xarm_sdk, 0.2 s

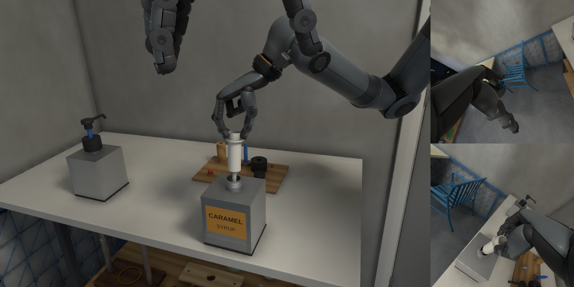R 518 -290 1069, 8 12 -99, 91 -42 3, 21, tips 17 27 123, 25 64 124, 6 65 124, -14 43 57. L 570 87 1291, 0 0 -100, -100 0 0, 96, tips 17 13 122, 29 -106 123, 6 -107 125, -18 -107 121. Base. Camera 620 357 1322, -8 -92 -39, -99 12 -6
right.set_servo_cartesian([518.3, -289.7, 1069.3, 178.4, -8.2, 65.2])
right.set_gripper_position(188)
right.move_thumb(17.1, 26.8, 123.4)
right.move_index(25.0, 63.7, 124.3)
right.move_middle(5.6, 65.4, 124.2)
right.move_ring(-13.6, 42.9, 56.6)
left.set_servo_cartesian([570.3, 86.7, 1290.7, 180.0, 0.0, -90.0])
left.set_gripper_position(850)
left.move_thumb(16.9, 12.6, 122.0)
left.move_index(29.1, -106.0, 123.5)
left.move_middle(5.6, -106.9, 124.6)
left.move_ring(-18.0, -107.0, 121.0)
base.move(0.0, 0.0, 0.0)

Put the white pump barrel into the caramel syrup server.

right.set_servo_cartesian([518.1, -288.8, 1067.1, 178.4, -8.2, 65.2])
right.set_gripper_position(53)
right.move_thumb(17.2, 35.3, 121.5)
right.move_index(25.0, 60.4, 123.3)
right.move_middle(5.6, 60.3, 122.3)
right.move_ring(-13.5, 43.0, 56.6)
base.move(0.2, 0.0, 0.0)
